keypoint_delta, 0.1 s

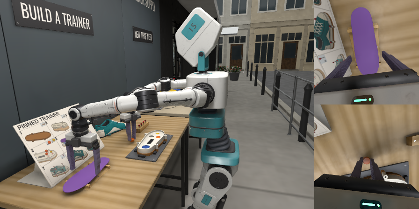R -173 493 1221, 0 100 0, 65 0 76, 28. L -334 477 836, 0 100 0, 95 0 -31, 120. Base. Camera 526, -1 23 97, 100 3 0

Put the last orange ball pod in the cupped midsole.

R509465500519500521482500480 L500500500 B500500500
